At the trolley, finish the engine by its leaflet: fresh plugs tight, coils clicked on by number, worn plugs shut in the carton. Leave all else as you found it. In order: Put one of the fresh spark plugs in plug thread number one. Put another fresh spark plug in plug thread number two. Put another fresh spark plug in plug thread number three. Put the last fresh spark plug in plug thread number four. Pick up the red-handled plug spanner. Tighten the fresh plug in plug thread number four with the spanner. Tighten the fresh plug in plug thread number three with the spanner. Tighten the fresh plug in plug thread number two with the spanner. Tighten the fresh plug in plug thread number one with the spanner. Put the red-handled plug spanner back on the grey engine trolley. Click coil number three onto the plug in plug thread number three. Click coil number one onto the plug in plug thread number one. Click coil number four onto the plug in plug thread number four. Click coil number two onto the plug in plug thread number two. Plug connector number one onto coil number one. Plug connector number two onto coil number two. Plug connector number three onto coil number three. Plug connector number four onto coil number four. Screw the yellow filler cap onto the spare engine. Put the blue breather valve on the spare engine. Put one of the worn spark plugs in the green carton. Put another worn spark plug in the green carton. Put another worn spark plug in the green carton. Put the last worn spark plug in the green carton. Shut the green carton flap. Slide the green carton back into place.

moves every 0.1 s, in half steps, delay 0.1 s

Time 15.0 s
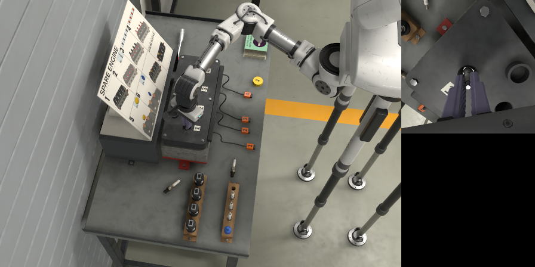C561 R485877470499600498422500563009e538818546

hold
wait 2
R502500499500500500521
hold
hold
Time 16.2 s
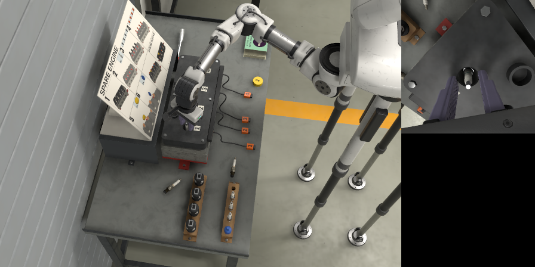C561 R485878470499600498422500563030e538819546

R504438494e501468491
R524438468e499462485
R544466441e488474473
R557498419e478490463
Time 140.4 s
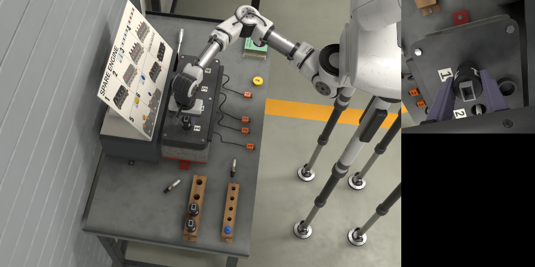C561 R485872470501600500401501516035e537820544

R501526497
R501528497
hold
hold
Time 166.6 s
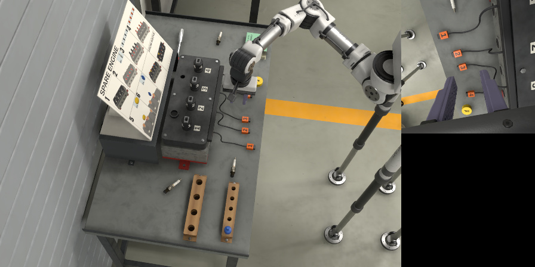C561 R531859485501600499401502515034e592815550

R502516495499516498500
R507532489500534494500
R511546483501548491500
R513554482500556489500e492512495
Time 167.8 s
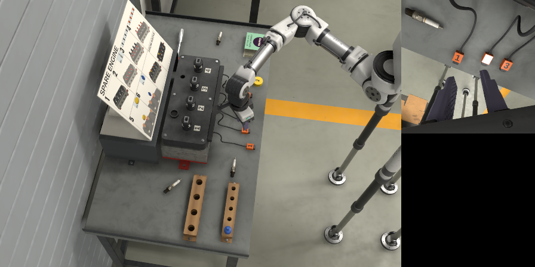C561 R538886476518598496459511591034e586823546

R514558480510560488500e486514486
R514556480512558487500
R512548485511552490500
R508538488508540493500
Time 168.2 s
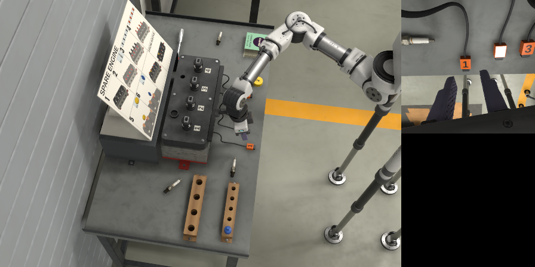C561 R540898472525597495501505600034e583827543

R504520492505522496500
hold
R500500500
hold
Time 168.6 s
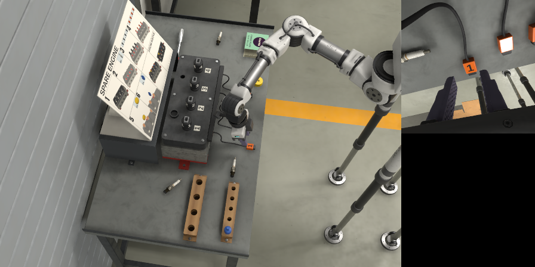C561 R541903470528596495520500598034e582830542

hold
hold
R510516498498498490500
R523534498496496482500
R527550498495494476500e492536490
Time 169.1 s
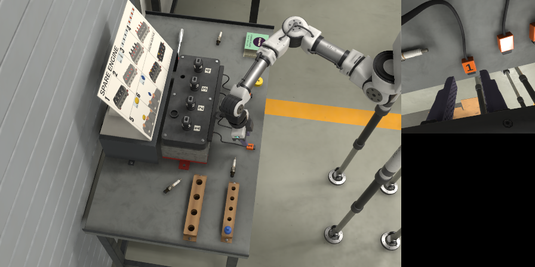C561 R543905470532595494519500598034e581831542

R527554498496494478500
R518550497498496484500
R508542499
R500522500
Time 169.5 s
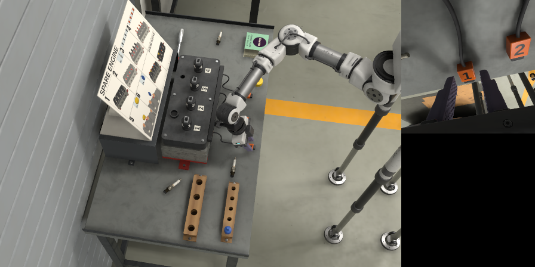C561 R548915469544589493516500599034e580839539

R500508500
hold
hold
R498500501500500500466
hold
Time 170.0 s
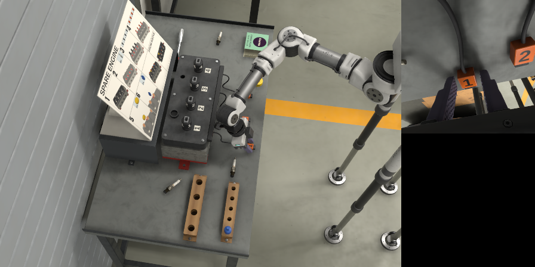C561 R548917469544589493516500599034e579841539

R500500500
hold
hold
hold
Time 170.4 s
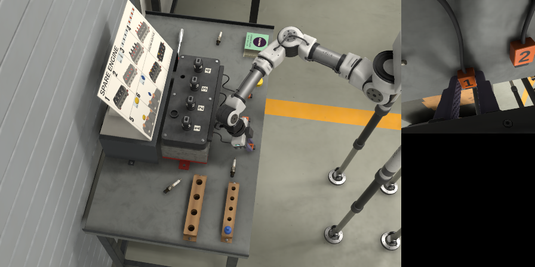C561 R548917469544589493516500599021e579841539

hold
hold
R496470500500500504500
R487442500500500513500
R470428498506500532500
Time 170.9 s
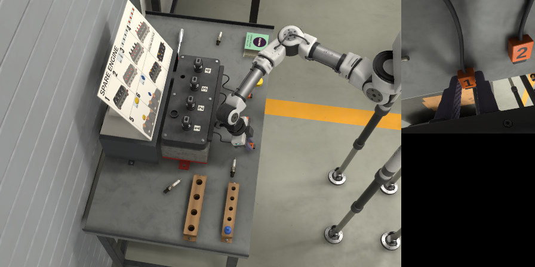C561 R546911469541591493515501599021e580837540

R452432498508500550500e511424513
R443432496509500559500e516420513
R441430496510500560500e520424514
R441430496510500560500e521432511
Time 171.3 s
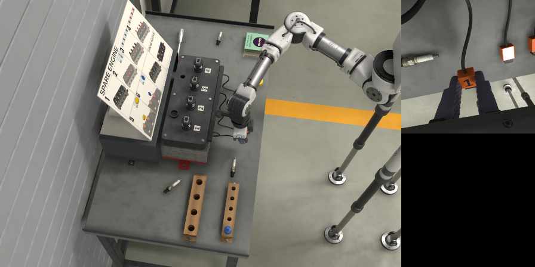C561 R537899469509600498516500599021e582826543

R439426497510500560500e519434506
R439426497508500561500e517442500
R441424496508500561500e517446500
R444422497510500562500e513454495
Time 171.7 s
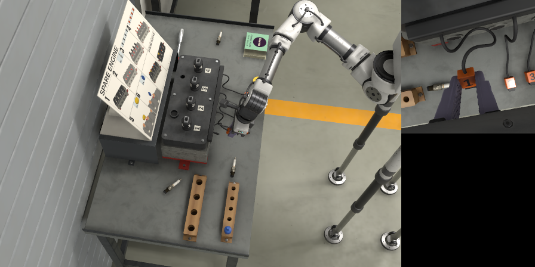C561 R525884468466594505516501599021e586812544

R444420497510500562500e508478499
R443420496510500560500e501504502
R442420498510500560500
R434424499509500559500
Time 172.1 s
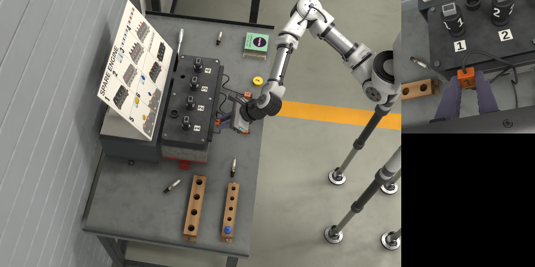C561 R513868468430571511516501599021e588807543

R422432501509498552500e488496485
R407454507506500534500e483504483
R400480513502500516500e480512482
R418506514e482520485
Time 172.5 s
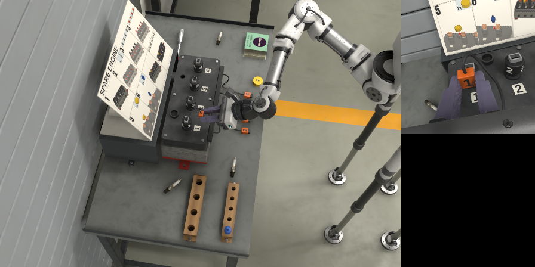C561 R496856469412546514516501599021e585807541

R442520511e482524487
R470516505e489516493
hold
hold
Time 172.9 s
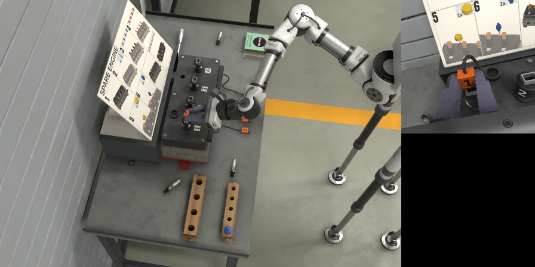C561 R485859470412545513515501599021e582811538

hold
R500508500
R500516500
R502520499501500502500
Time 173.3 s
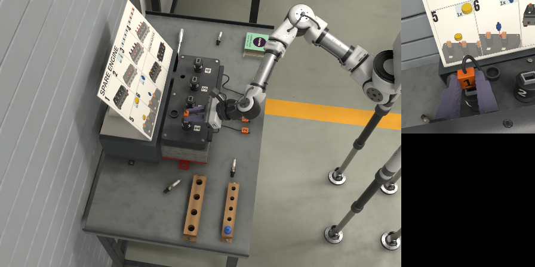C561 R485860470412545513515501599021e582812538

R500516500
R502512499
hold
hold
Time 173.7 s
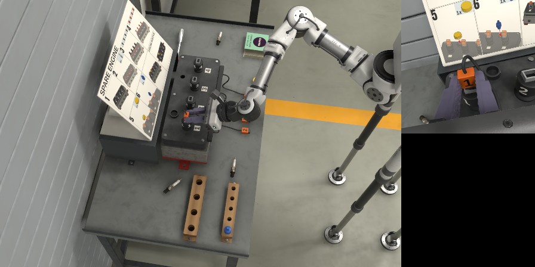C561 R485861470411543513515501599021e581814538

R502516499
R502522499
R502528499
R502532499e497506497
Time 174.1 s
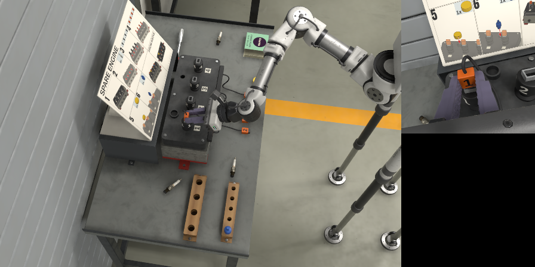C561 R485862470410542514515501599021e581814538

R502528499
hold
hold
R500516500
R502508499
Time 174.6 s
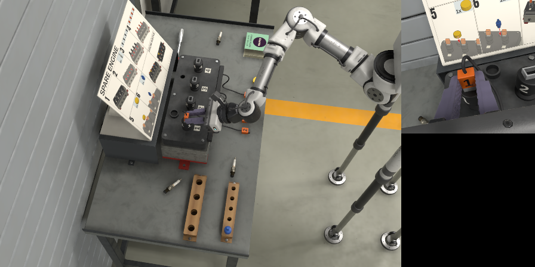C561 R485863470410541514515501599021e581815538

R502504499
R502500499
hold
hold
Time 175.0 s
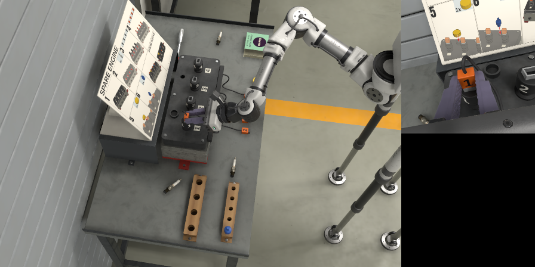C561 R485863470411544513515501599021e581814538

R502500499499500498513
hold
hold
hold
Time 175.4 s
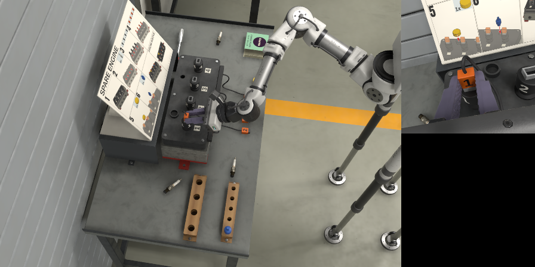C561 R485863470411544513515501599022e581814538

hold
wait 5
R499500503
hold
hold
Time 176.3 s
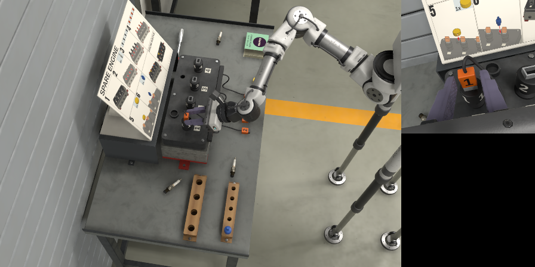C561 R485863470412545513515501599034e581814538

R500502500
hold
R504498500
R530486495e511480507
R559472491
R584464490500500494500
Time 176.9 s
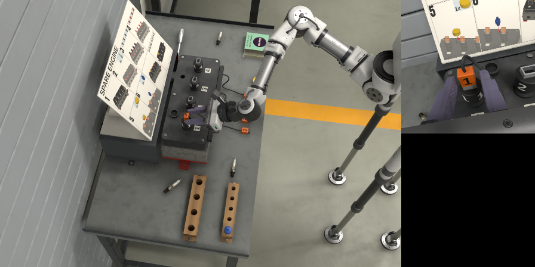C561 R487862470412545513515501599034e582813539

R592468496498498484500e533478531
R582492514495498463500e537498542
R566516529492496445500
R560530535491494435500
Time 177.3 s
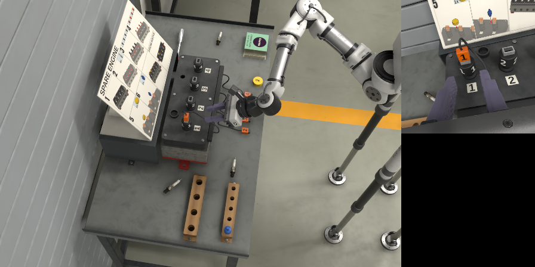C561 R505856470417555512514501599034e589808545

R562530535492494433500
R564530534492494433500
R564528534492494433500e511506513
R564526536494494432500
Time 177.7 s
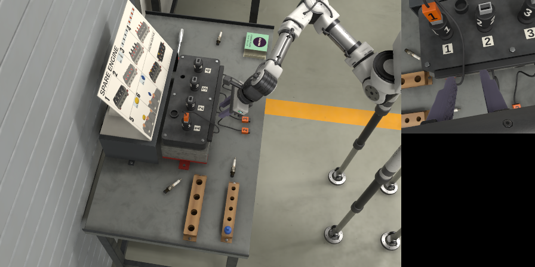C561 R519863478455589504510500600034e595810552

R566528535495494434500
R564548534495494436500
R557572532497494441500e484540497
R540594521497496458500e484546497
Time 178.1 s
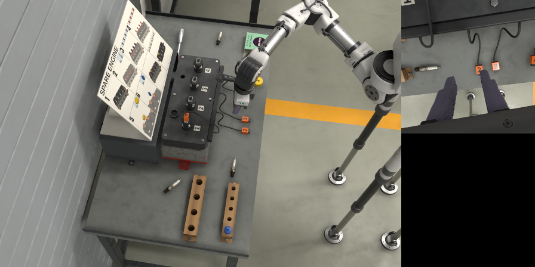C561 R531869484493600500506500600034e594813552

R521608511498498477500
R508614505500500489500
R503614501e492560501
R500602500e493550498
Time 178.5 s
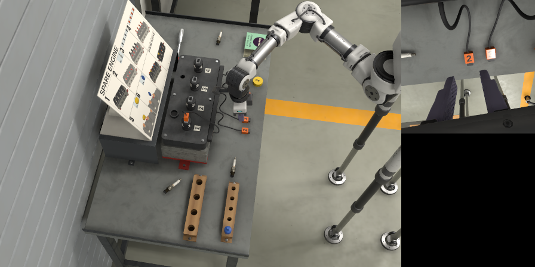C561 R537890488514599499504500600034e592825552

R500582500e498540501
R500546500e501524502
R500516500e500508500
Re499498503
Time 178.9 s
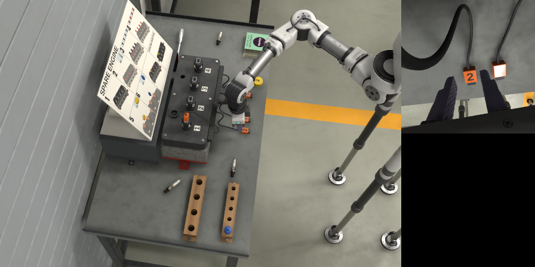C561 R537907487515599499504500600034e590833552

hold
hold
hold
R519520499498508490500
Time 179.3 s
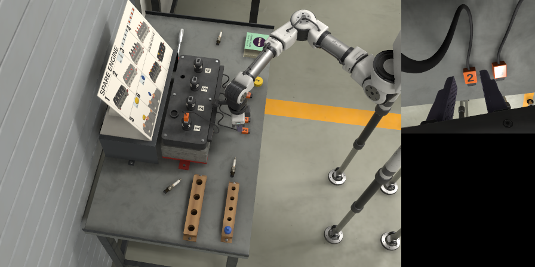C561 R537907487515599499504500600034e590833552

R538542499497514482500
R534554500498512484500
R519550499499506492500e499524498
R508532499
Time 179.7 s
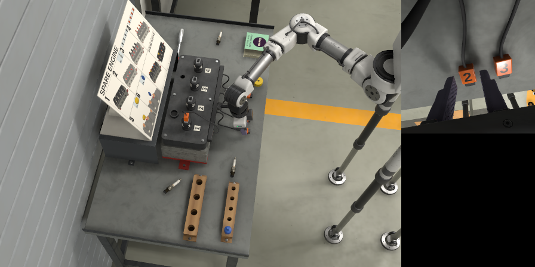C561 R543915487524597497511500599034e591838552

R502512499
hold
hold
R500500500500500500466
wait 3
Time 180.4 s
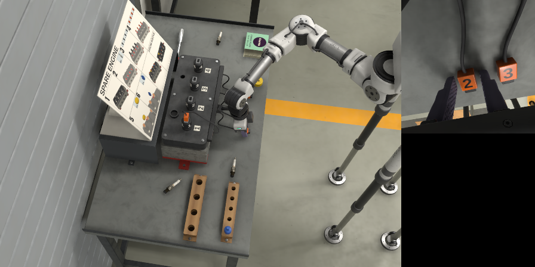C561 R543918487524597497512500599034e591840552

hold
hold
hold
hold
R496470500500500504500
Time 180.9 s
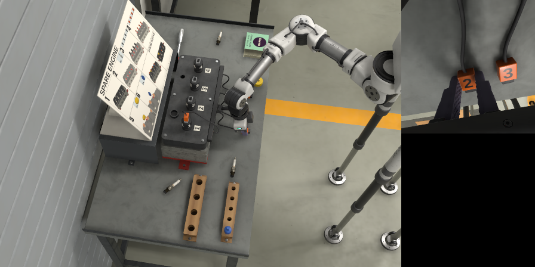C561 R543918487524597497512500599021e591840552

R489442500500500513500
R473428502503500531500
R458430503507502548500e525444521
R449430502509502559500e530444523
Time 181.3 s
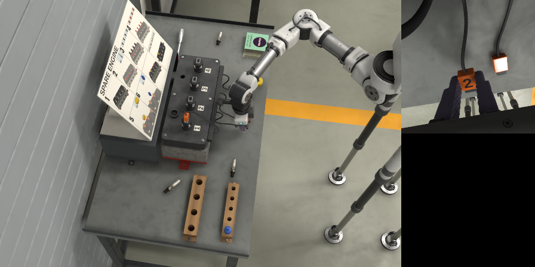C561 R539907487509600498512501599021e593834554

R449430502508500561500e531450520
R449428502506500562500e533460520
R449428502508500561500e530464519
R450424504508502561500
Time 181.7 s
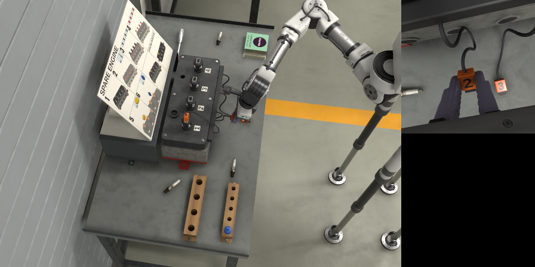C561 R529892488467594504513501599021e599824558

R452424503508502561500
R454422502508500561500
R453422500510500562500e509498507
R454420502510500562500e503504501
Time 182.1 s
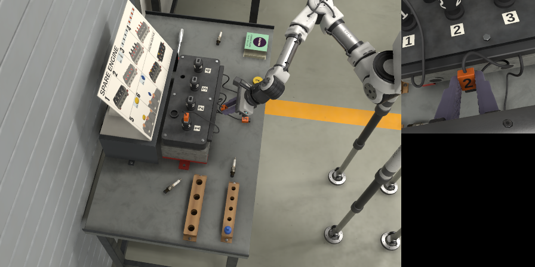C561 R519876488430571509513501599021e603820561

R453420500508500561500e497514499
R444424504506502557500e490520497
R430432507509502552500e479524489
R412452511507500536500e472522483
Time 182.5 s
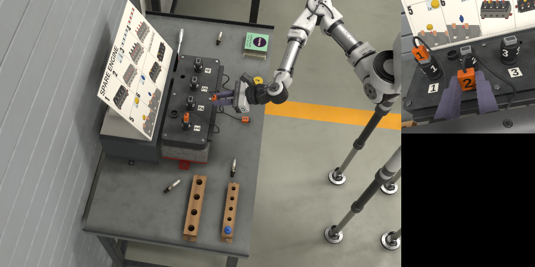C561 R508861489408536513514501599021e603822561

R405480514504500518500e469516480
R418504514e472516481
R441520509e477516483
R470516505e488508492
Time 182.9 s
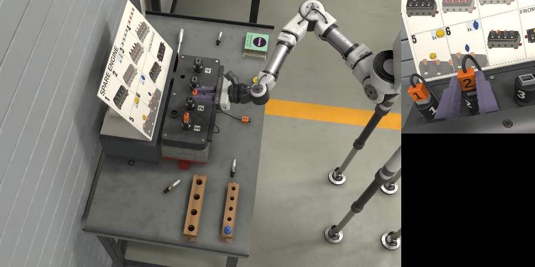C561 R490858491404525514515500599021e597826557

hold
hold
R500500500
R498502501
R498508501
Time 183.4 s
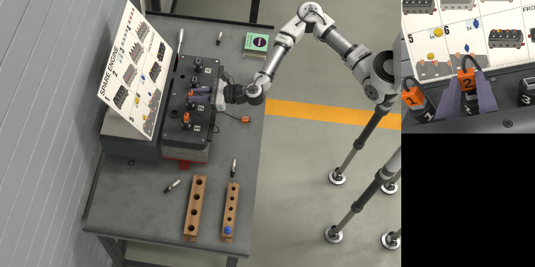C561 R488859492404525514515500599021e596827556

R499516503
R499518503
R500516500
R500512500
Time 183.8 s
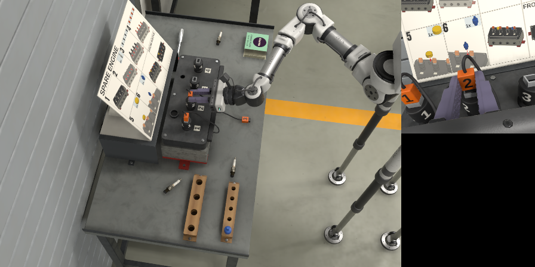C561 R488861492404524514514500599021e595829556

R500512500499500498500
hold
hold
R500516500
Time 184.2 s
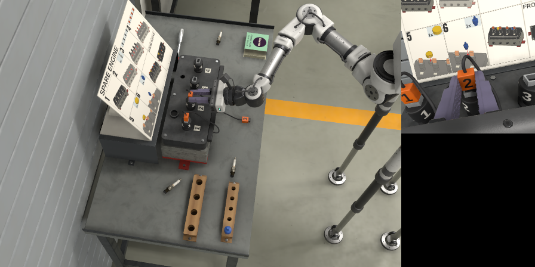C561 R488861492404523514515500599021e595830556

R500524500
R500530500
R500534500
Re497500497
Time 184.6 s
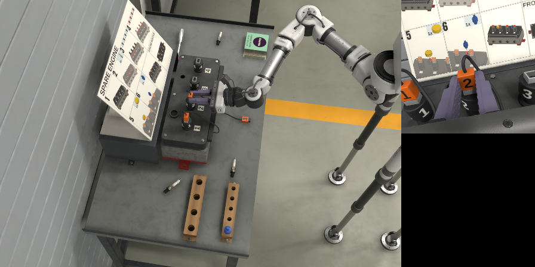C561 R488863492403522514515500599021e595832556

hold
hold
hold
R500518500
R500510500
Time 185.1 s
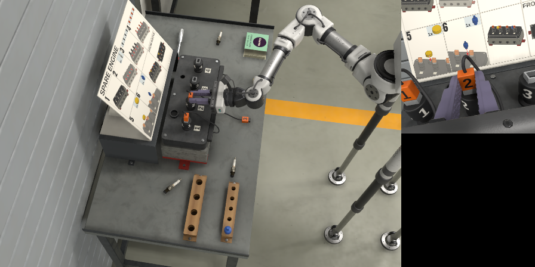C561 R488863492403521514515500599021e595831556

R500506500
R500502500
hold
hold
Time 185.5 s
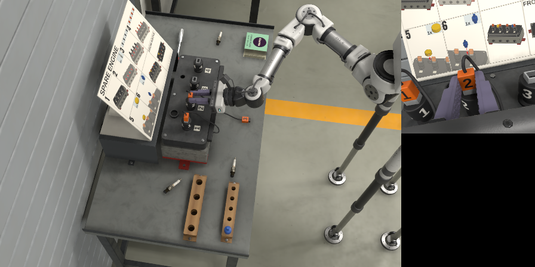C561 R488863492404524514515500599021e595830556

R500502500499500498513
hold
hold
hold
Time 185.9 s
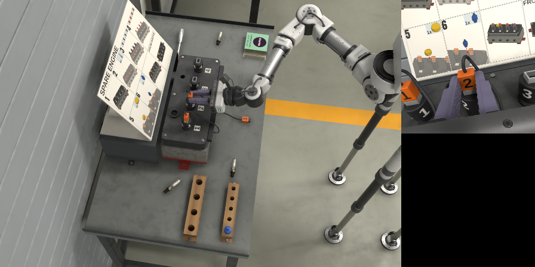C561 R488863492404525514515500599021e595830556

hold
hold
hold
hold
R528492496e512492510
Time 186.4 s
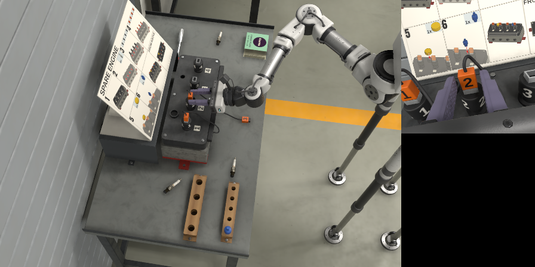C561 R488863492404525514514500599034e595830556

R561486492e523484517
R588480489499500498500e535476525
R592482489499498492500e539472526
R578496499496498472500e541456523
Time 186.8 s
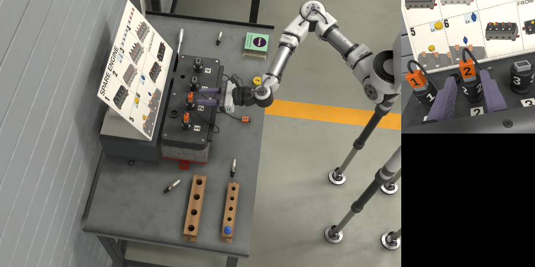C561 R498861491404525514514500599034e600827559

R560512512495496451500e540440515
R549520518493496441500e541430513
R547520519492496437500
R549520516492496437500
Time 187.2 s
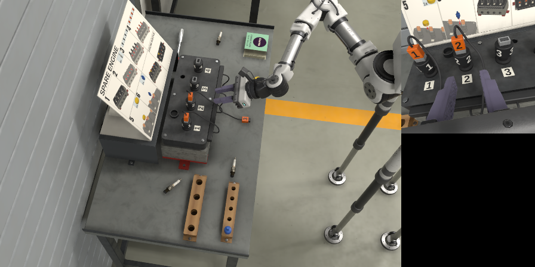C561 R513862493418556509511500599034e610813563

R549518516493494436500
R551516517494494438500
R551516517494494438500
R553518517494494438500e487488488
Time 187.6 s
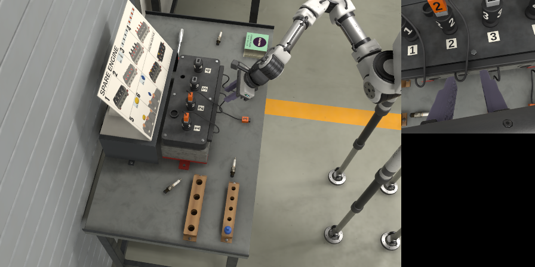C561 R522865496445583504508500600034e612807563

R553524517496494437500
R549546518497496441500
R542574514498496449500
R528596511498498467500e471544496
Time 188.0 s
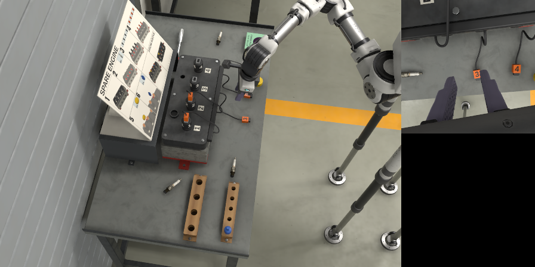C561 R533871499484599500504501600034e609808561

R515606505500498483500e478548499
R505608502e484550502
R500606500e483554500
R500592500e487544499
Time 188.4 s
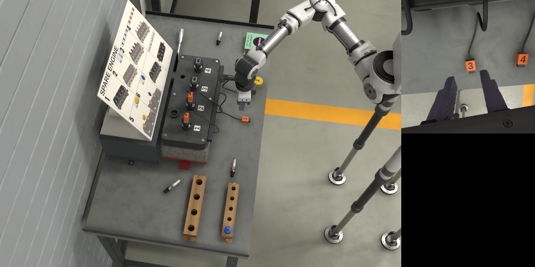C561 R537892500501600499503501600034e604818560

R500574500
R500542500
hold
hold
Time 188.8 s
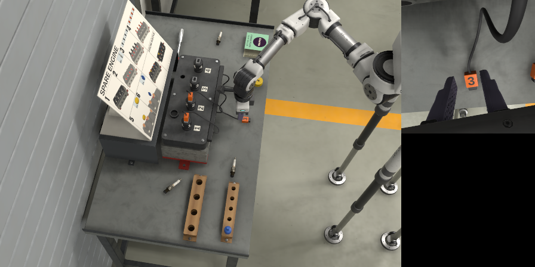C561 R537907500500600499503501600034e601826560

hold
hold
R519520499498506484500
R538538499498510471500
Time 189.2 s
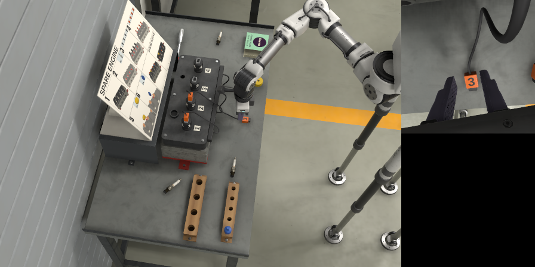C561 R537907500501600499503501600034e602826560

R536552499498510473500
R522552501500506483500e483526489
R509536501
R502514499
